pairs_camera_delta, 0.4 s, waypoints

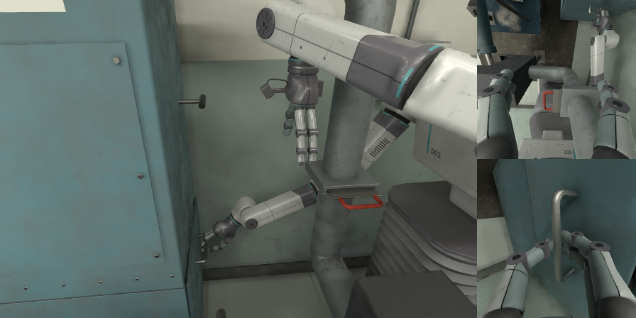R -129 358 1069, -68 71 18, -71 -59 -38, 1, tips 0 -8 145, 12 11 146, -12 8 146. L 127 -36 588, 1 89 45, -9 -45 89, 126, tips 0 75 145, 12 -74 147, -12 -74 147. Camera 1331, -1 -89 -45

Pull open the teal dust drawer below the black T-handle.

R: position x=+37 y=-2 z=+3 grip=-1 thumb thumb_x=+0 thumb_y=+28 thumb_z=-18 index index_x=+0 index_y=-23 index_z=-12 middle middle_x=+0 middle_y=-23 middle_z=-13 | L: position x=+0 y=+0 z=+0 rotation rx=+0.0 ry=+0.1 rz=-0.1
